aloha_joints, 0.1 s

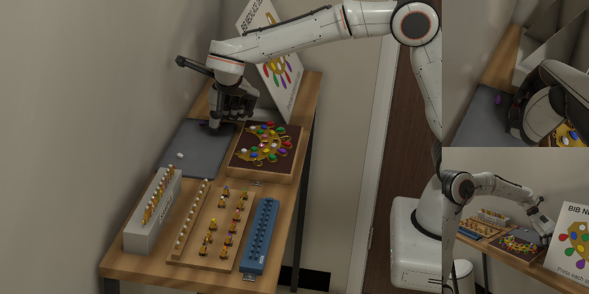R joints -3 19 93 -66 86 96, 651 -113 854, 17 -4 -98, -17 -99 1, 1, tips 24 49 154, 26 81 156, 9 62 102, -14 57 90, -30 56 82. Torso joints 319. Base. Camera 338 1573 1685, 16 -87 -46, -98 -19 4
[-0.057, 0.340, 1.628, -1.148, 1.500, 1.677, 0.01, 0.024, 0.049, 0.154, 0.026, 0.081, 0.156, 0.009, 0.062, 0.102, -0.014, 0.057, 0.090, -0.030, 0.056, 0.082, 0.319, 0.000, 0.000, 0.000]

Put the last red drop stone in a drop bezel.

[-0.057, 0.340, 1.629, -1.148, 1.499, 1.678, 0.00, 0.025, 0.052, 0.153, 0.027, 0.079, 0.155, 0.009, 0.062, 0.097, -0.014, 0.057, 0.086, -0.029, 0.057, 0.078, 0.319, 0.000, 0.000, 0.000]
